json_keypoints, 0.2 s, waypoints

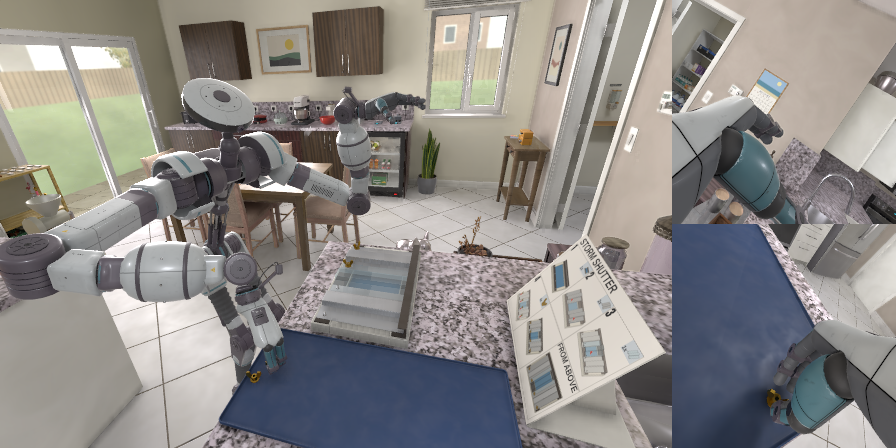R 625 -389 43, -10 5 -99, 87 -47 -11, 21, tips 21 37 153, 34 79 155, 9 79 154. L 654 373 563, 90 -35 -24, -42 -85 -33, 119, tips 21 14 152, 30 -130 154, 6 -130 154. Base. Camera 1141 -798 731, -52 74 -44, 83 55 -5
{"right": {"points": [637.0, -394.6, 162.7, 607.2, -378.8, 45.7, 643.4, -398.4, 41.1], "thumb": [21.4, 37.1, 153.2], "index": [33.6, 79.0, 154.8], "middle": [9.1, 79.0, 154.5]}, "left": {"points": [545.3, 415.5, 592.1, 624.9, 314.3, 540.5, 682.9, 432.3, 585.9], "thumb": [21.4, 13.5, 151.9], "index": [29.9, -129.6, 153.6], "middle": [5.8, -130.1, 154.5]}, "base": [0.0, 0.0, 0.000]}

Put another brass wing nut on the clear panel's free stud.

{"right": {"points": [635.9, -394.5, 154.7, 606.2, -378.7, 37.7, 642.4, -398.4, 33.2], "thumb": [21.3, 36.7, 153.9], "index": [33.7, 79.2, 154.9], "middle": [9.1, 79.0, 155.0]}, "left": {"points": [545.2, 415.7, 592.2, 624.8, 314.5, 540.6, 682.7, 432.4, 586.0]}, "base": [0.0, -0.1, 0.000]}
